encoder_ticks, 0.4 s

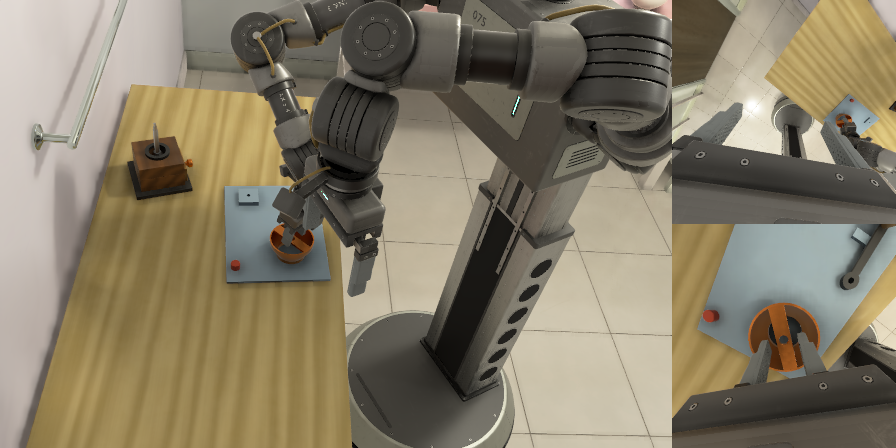R joints 73 13 -126 104 -66 -29 -108, 383 -182 74, 7 -18 -98, -93 -36 0, 38. L joints 133 19 -130 81 -74 43 143, 581 252 553, 0 0 -100, 0 -100 0, 110. Torso joints 885. Base. Camera 921 727 1194, -41 -57 -71, -87 48 11
2881,2192,611,3226,1300,1720,822,38,3557,2263,569,2965,1201,2537,3677,110,885,0,0,2048

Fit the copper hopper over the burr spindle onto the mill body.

2863,2195,604,3195,1323,1713,790,38,3557,2264,569,2966,1201,2537,3677,110,885,0,0,2048
